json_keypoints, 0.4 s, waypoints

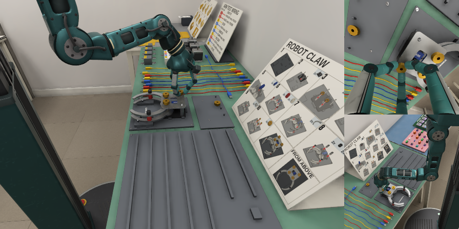R 407 -22 68, 0 0 -100, -86 50 1, 19, tips 0 -18 151, 14 8 150, -16 9 152. Base. Camera 17 -581 446, 43 69 -58, 84 -54 -2
{"arm": {"points": [407.5, -22.6, 187.6, 423.6, -32.0, 67.5, 390.2, -12.6, 67.7], "thumb": [0.0, -17.9, 150.9], "index": [14.5, 8.4, 150.5], "middle": [-15.8, 9.1, 151.5]}, "base": [0.0, 0.0, 0.000]}

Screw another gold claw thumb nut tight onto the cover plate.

{"arm": {"points": [408.1, -23.6, 188.3, 409.3, -34.3, 68.2, 406.3, -11.2, 68.4], "thumb": [0.0, 0.3, 140.8], "index": [-8.6, -4.7, 135.0], "middle": [9.3, -5.9, 134.0]}}
